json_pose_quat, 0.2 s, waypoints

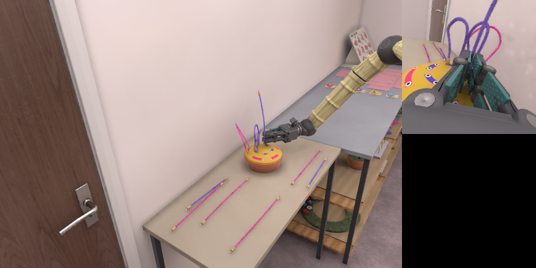R 847 -294 123, 53 85 3, 85 -53 0, 7. Base. Camera 281 865 847, 56 -68 -48, -79 -61 -8
{"arm": {"position": [0.847, -0.294, 0.123], "rotation": [0.349, -0.608, -0.337, -0.628], "gripper": 0.007}, "base": [0.000, 0.000, 0.000]}

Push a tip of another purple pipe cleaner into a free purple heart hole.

{"arm": {"position": [0.848, -0.293, 0.116], "rotation": [0.349, -0.611, -0.341, -0.623], "gripper": 0.000}, "base": [0.000, 0.000, -0.001]}
